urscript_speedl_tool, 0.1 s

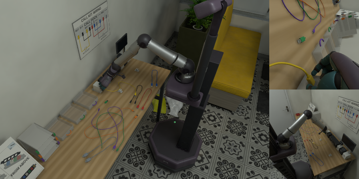R -257 1238 1222, -42 88 22, -37 6 -93, 11, tips 15 28 124, 15 65 126, 6 44 71, -10 41 63, -22 41 57. Base. Camera 2112, 0 72 70, 100 0 0

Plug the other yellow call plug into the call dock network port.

speedl(in_tool([0.000, 0.000, 0.000, 0.00, 0.00, 0.00]), a=5)
rq_move(225)
set_thumb([0.000, 0.000, 0.000])
set_index([0.000, 0.000, 0.000])
set_middle([0.000, -0.002, 0.010])
set_ring([0.000, 0.000, 0.000])
set_little([0.009, -0.006, 0.012])
set_base([0.000, 0.000, 0.00])
